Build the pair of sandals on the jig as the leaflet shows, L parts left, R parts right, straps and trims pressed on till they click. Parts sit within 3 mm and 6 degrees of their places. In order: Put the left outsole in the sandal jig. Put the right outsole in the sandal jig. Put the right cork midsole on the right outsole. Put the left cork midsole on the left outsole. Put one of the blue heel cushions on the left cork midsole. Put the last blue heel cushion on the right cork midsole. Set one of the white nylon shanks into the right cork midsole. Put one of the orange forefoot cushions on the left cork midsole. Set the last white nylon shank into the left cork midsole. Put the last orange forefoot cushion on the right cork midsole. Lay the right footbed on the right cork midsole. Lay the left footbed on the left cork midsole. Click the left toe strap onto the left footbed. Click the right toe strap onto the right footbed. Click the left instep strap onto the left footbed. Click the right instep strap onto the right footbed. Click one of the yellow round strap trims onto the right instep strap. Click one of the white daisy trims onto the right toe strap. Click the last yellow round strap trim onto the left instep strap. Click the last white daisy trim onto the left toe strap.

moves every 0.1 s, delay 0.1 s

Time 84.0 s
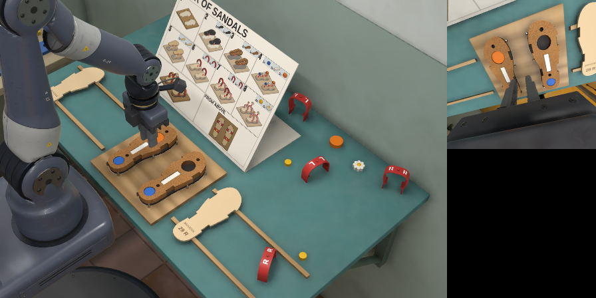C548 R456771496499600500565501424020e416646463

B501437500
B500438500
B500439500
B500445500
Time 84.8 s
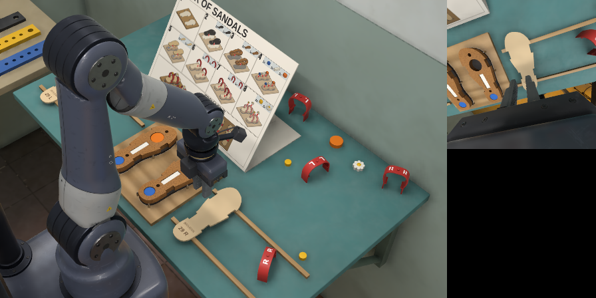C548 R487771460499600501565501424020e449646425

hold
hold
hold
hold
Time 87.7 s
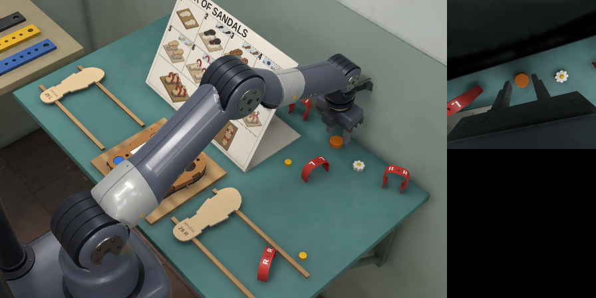C548 R570788519513599511565500424044e502696464

R500511499
R500508500500499499500
R500504500
R499501499500500500500
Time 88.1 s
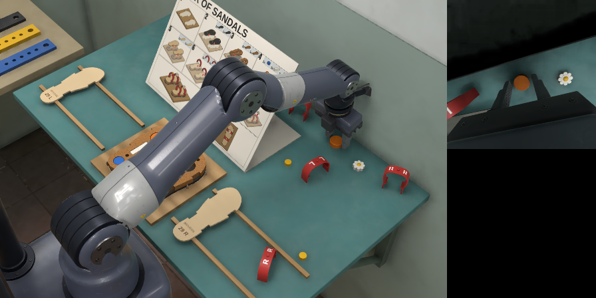C548 R570792519513598511566500425044e503698464

hold
R500499499500500500483
hold
hold
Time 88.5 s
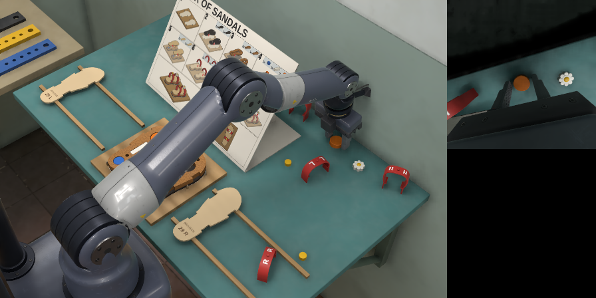C548 R570793519513599511566500425037e503699464

hold
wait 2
R499499499500500500494
R499497499
R499490499
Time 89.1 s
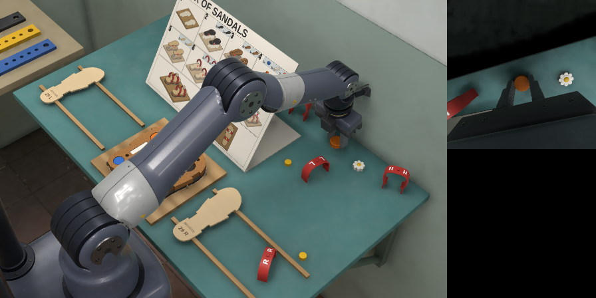C548 R570792519513599511566500425030e503698464

R498481496
R492471480
R483465463499500501500
R473464455
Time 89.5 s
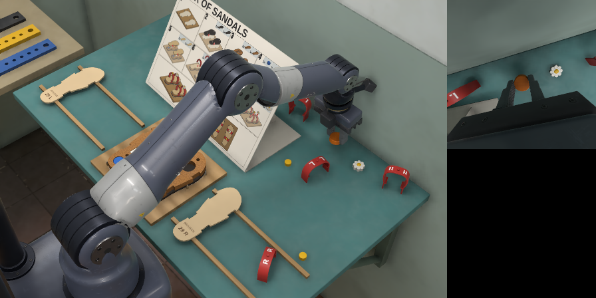C548 R566781511513599511566500425030e499686458

R465469457498500502500
R456474461498500502500
R450481468498500502500
R444487474498500503500
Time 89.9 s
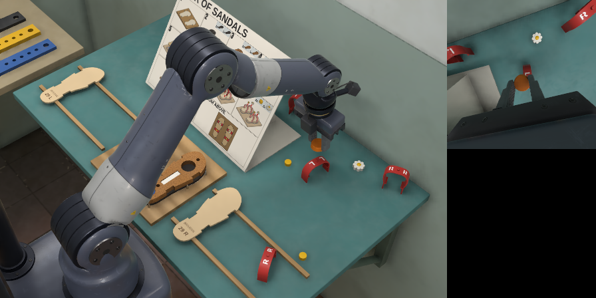C548 R551771496511599509566500425030e489670450

R441493480498500503500
R437499486498500502500
R437503491498500502500
R438507495498500503500
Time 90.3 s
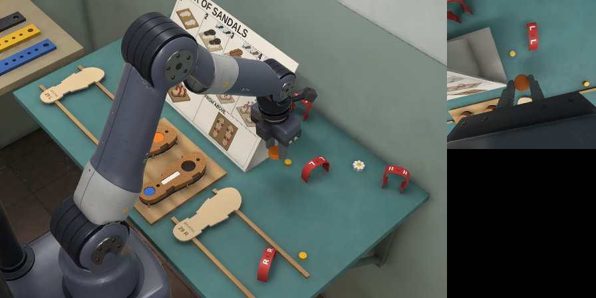C548 R521769488509599506566499425030e469655442

R438510499
R438513503499500502500
R438515505499500502500
R440518509499500502500
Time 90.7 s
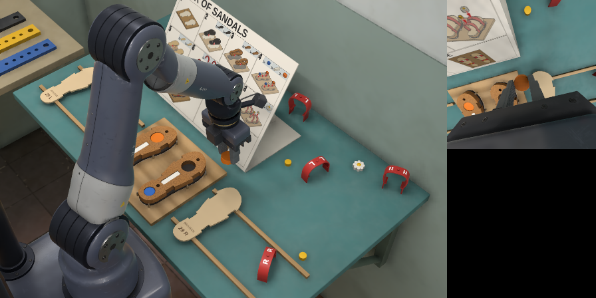C548 R497774488507600504566499425030e461652442

R445519512499500502500
R463517510
R482514506
R495508502
